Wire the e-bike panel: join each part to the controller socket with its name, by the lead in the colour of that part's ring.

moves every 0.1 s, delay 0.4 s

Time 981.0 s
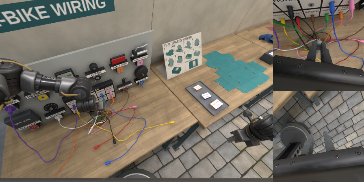C551 R620668297499600510599500510028e655562254 L437670346488590542598503522013e391574317 E500552

L495504507
hold
hold
hold
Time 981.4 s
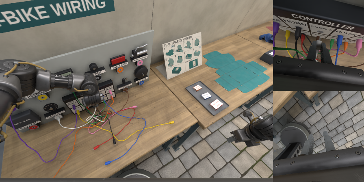C551 R620668297499600510599500510028e655562254 L428675360471585545588504547013e399578319 E500552

L499500502
L497500505
L496500507
L496500507
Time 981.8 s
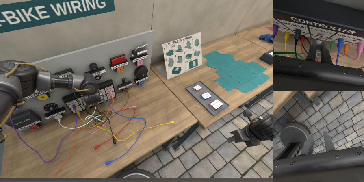C551 R620668297499600510599500510028e655562254 L427675362471584545588504548013e399579319 E500552

L496500508
L496500509
L494500511
L493500514
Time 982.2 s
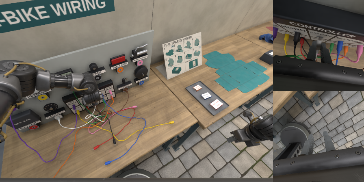C551 R620668297499600510599500510028e655562254 L426675364471584545588504548013e398578319 E500552

L493500513
L495500509
L498501504
L501501498
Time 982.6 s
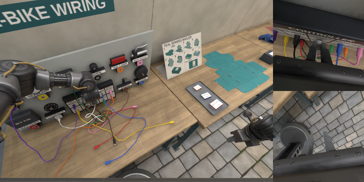C551 R620668297499599510599500510028e655562255 L425675367472585544588504548013e397578320 E500552

L502501497
hold
hold
hold
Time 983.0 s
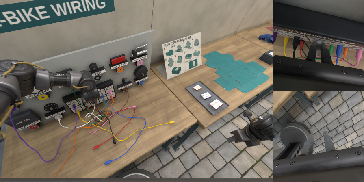C551 R620668297499600510599500510028e655562255 L425675367472585544588504548013e397578319 E500552

hold
L502501499499500500515
L501501500
hold
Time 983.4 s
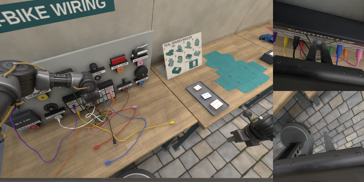C551 R620668297499600510599500510028e655562254 L425675366471584546588504548013e398578319 E500552

L501500499
L504497492
L508492483
L515484472
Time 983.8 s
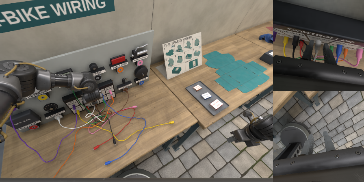C551 R620668297499600510599500510028e655562254 L425676366471584545588505548028e398579319 E500552

L522478463e516486510
L528478456e533477517
L529481454499498500500e549473519
L524488458496490499500e551474517
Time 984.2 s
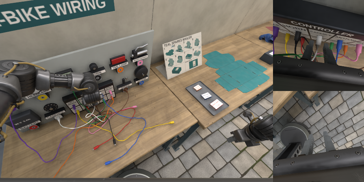C551 R620668297499600510599500510028e655562254 L427674361471584545588504548028e398578319 E500552

L518494464493479496500e546475512
L514501466489468492500e533473508
L515505465486461489500e520478504
L515508466486457486500e497493500
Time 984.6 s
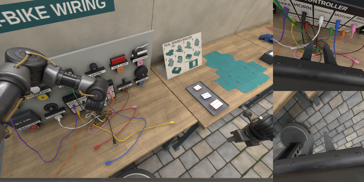C551 R620668297499600510599500510028e655562254 L438665344471585545587504549028e409571324 E500552

L516509469489455484500e479505497
L515512473492454484500
L515512477496455486500
L513514480498454490500
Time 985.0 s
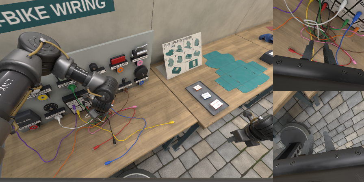C551 R620668297499600510599500510028e655562254 L444666330468593517558505581028e423562328 E500552

L511514483500454494500
L510514487500454499500
L509515489499454503500e500519496
L507516491496455507500e509518498
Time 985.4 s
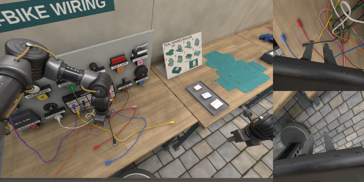C551 R620668297499600510599500510028e655562254 L451670320485599494500506600028e414565326 E500552

L507516492493455510500
L507516493489456511500
L507515494486457511500
L508515496482458509500
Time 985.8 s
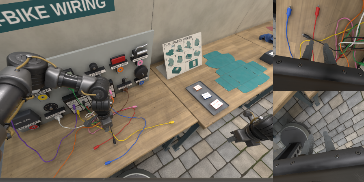C551 R620668297499600510599500510028e655562254 L454676315491599485440507580028e409575324 E500552

L509515497481459507500
L509516498483463504500
L510517498486468501500
L507515498491477500500
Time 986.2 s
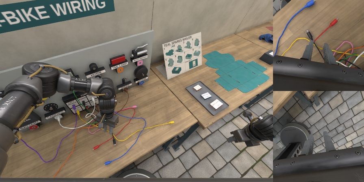C551 R620668297499600510599500510028e655562254 L457683312492593464405504530028e414583322 E500552

L504512497496487499500
L502507498499495499500
hold
hold
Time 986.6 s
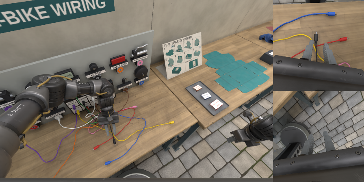C551 R620668297499600510599500510028e655562254 L461688311509583445401500485028e417594319 E500552

L500500500
hold
L500505496501499500500e498501500
L501514490500497500500
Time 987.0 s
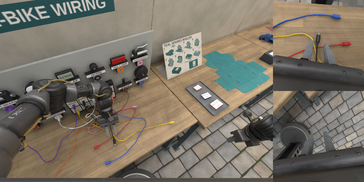C551 R620668297499600510599500510028e655562254 L462692311516580443404500473028e416598317 E500552

L502521486500496500500
L503521485500497500500
L503517488
L502511492
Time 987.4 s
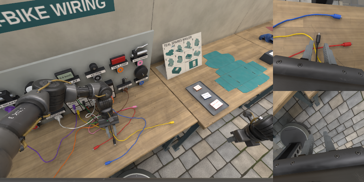C551 R620668297499600510599500510028e655562254 L462693310517581444404500472028e416598317 E500552

L501506496
hold
hold
L500503498500500500472
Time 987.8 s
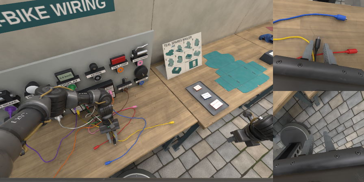C551 R620668297499600510599500510028e655562254 L463701304518581444405500469028e415604314 E500552

hold
hold
hold
hold
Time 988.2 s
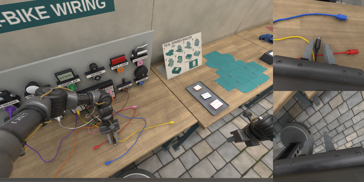C551 R620668297499600510599500510028e655562254 L463701304519581444405500469028e415604313 E500552

hold
hold
hold
L497498498
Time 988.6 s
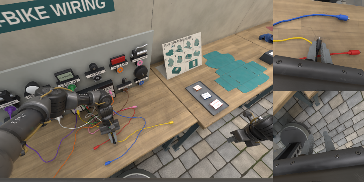C551 R620668297499600510599500510028e655562255 L464701304519581444405501468014e415604313 E500552

L497493499501501502500
L498481502504509502500
L499468508508519502500
L499460515513530501500e510461522
L499459520517536500500e513454523
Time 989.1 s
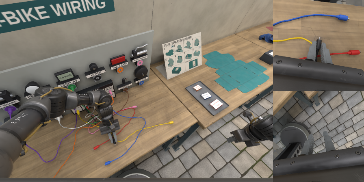C551 R620668297499600510599500510028e655562254 L463701304519581444405501468014e414604313 E500552

L500460523518540498500e518447523
L501461525518542496500e517447519
L500464526515542495500e511454513
L500464527512542494500e506458509
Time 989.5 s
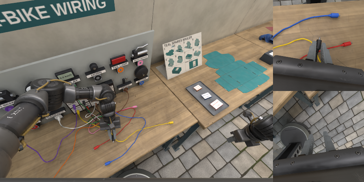C551 R620668297499600510599500510028e656562254 L463690307505587451400501492014e416595318 E500552

L500465528508543494500e506461507
L500466528505543496500e506462505
L498467528503544499500e509462504
L496468528502544503500
